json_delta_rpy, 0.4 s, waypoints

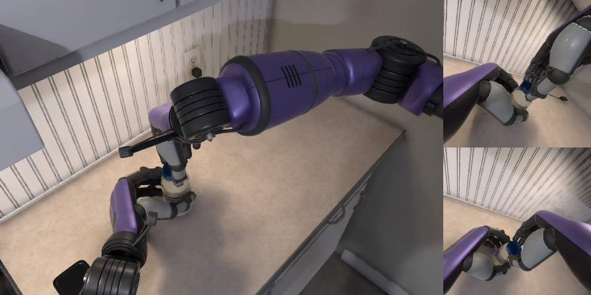R 838 -1 171, 1 2 -100, 91 -42 0, 51, tips 25 42 217, 37 120 219, 7 118 219, -22 114 213, -48 118 191. L 840 1 90, 3 -90 -44, -100 -3 0, 68, tips 26 -32 217, 37 -124 220, 7 -127 220, -22 -121 213, -48 -124 191. Camera 345 339 851, 48 -50 -72, -72 -70 1

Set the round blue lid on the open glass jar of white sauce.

{"right": {"position": {"x": 2.7, "y": -1.1, "z": -5.2}, "rotation": {"roll": -0.9, "pitch": 0.1, "yaw": -26.7}, "grip": 0.21, "thumb": {"thumb_x": 5.0, "thumb_y": 32.0, "thumb_z": -8.0}, "index": {"index_x": -0.9, "index_y": -12.0, "index_z": -2.8}, "middle": {"middle_x": 0.6, "middle_y": -13.2, "middle_z": -4.1}, "ring": {"ring_x": 0.0, "ring_y": -0.1, "ring_z": 0.0}, "little": {"little_x": 0.1, "little_y": -0.2, "little_z": 0.0}}, "left": {"position": {"x": 0.0, "y": -0.1, "z": 0.3}, "rotation": {"roll": -0.1, "pitch": 0.2, "yaw": 0.1}, "grip": 0.32, "thumb": {"thumb_x": 0.9, "thumb_y": -32.0, "thumb_z": -6.0}, "index": {"index_x": -0.7, "index_y": 17.8, "index_z": -3.7}, "middle": {"middle_x": 0.0, "middle_y": 11.0, "middle_z": -4.0}, "ring": {"ring_x": 0.3, "ring_y": 4.0, "ring_z": -0.9}, "little": {"little_x": 0.1, "little_y": 0.1, "little_z": 0.0}}}
